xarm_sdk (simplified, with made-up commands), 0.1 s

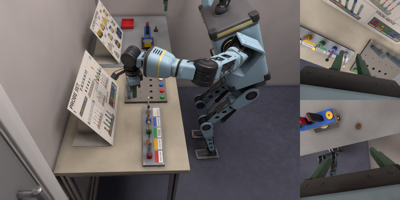R 380 -441 218, 0 0 -100, 0 -100 0, 110. L 583 400 155, 0 0 -100, 25 -97 0, 35. Base. Camera 516 1237 935, -1 -71 -70, -100 2 0
right.set_servo_cartesian([380.3, -440.7, 218.1, 179.9, -0.1, -0.1])
right.set_gripper_position(850)
left.set_servo_cartesian([583.1, 399.7, 155.2, 180.0, -0.1, 14.7])
left.set_gripper_position(273)
base.move(0.0, 0.0, 0.0)

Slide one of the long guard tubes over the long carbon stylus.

right.set_servo_cartesian([380.3, -440.6, 217.6, 180.0, -0.1, 0.0])
left.set_servo_cartesian([598.5, 345.7, 151.4, 180.0, -0.2, 8.2])
base.move(0.0, 0.1, 0.0)
